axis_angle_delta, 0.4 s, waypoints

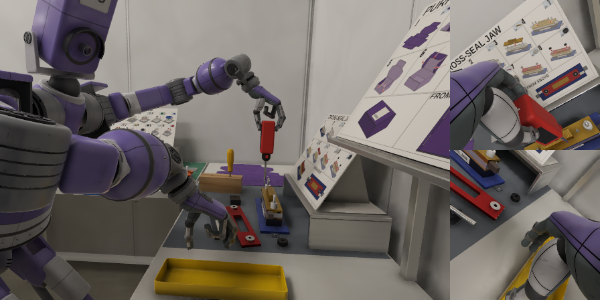R 474 -75 69, -1 4 -100, 96 27 0, 70, tips 15 4 124, 24 89 125, 6 89 126, -10 40 66. L 629 240 319, 0 0 -100, -100 -5 0, 35, tips 15 -21 124, 24 -72 125, 7 -72 125, -10 -43 56. Base. Camera 544 -658 382, -6 99 -16, 100 7 2

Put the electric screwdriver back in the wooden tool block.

right position: -0.1 0.0 0.0; gripper: 7.0; thumb: 0.0 0.0 0.0; index: 0.0 0.0 0.0; middle: 0.0 0.0 0.0; ring: 0.0 0.0 0.0
left position: -8.2 6.8 0.4; rotation: -0.05 0.14 -0.99 2.1; gripper: 2.1; thumb: 0.5 -4.0 -1.5; index: -0.2 2.2 -0.7; middle: -0.1 1.9 -0.7; ring: 0.0 0.0 0.0
base: 0.0 0.0 0.0
